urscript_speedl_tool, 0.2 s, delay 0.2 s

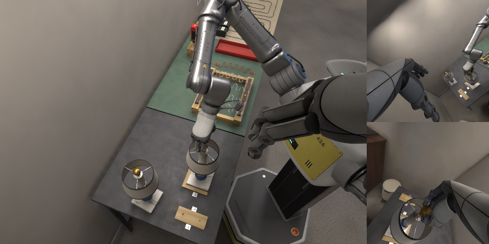R 70 808 463, 1 100 2, -50 2 -87, 20, tips 15 31 134, 26 67 135, 7 67 135, -11 47 60. L 149 249 129, 0 100 -1, 89 0 -46, 104, tips 9 10 133, 25 -112 135, 6 -113 135, -11 -113 131. Base. Camera 1915, -1 82 58, 100 1 0

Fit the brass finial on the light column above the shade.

speedl(in_tool([0.000, 0.001, 0.027, 0.00, 0.00, 0.00]), a=5) # right
rq_move(243) # right
set_thumb([0.000, 0.000, 0.000]) # right
set_index([0.000, 0.000, 0.000]) # right
set_middle([0.000, 0.000, 0.000]) # right
set_ring([0.000, 0.000, 0.000]) # right
speedl(in_tool([0.000, 0.000, 0.000, 0.00, 0.00, 0.00]), a=5) # left
rq_move(0) # left
set_thumb([0.000, 0.000, 0.000]) # left
set_index([0.000, 0.000, 0.000]) # left
set_middle([0.000, 0.000, 0.000]) # left
set_ring([0.000, 0.000, 0.000]) # left
set_base([0.000, 0.000, 0.00])
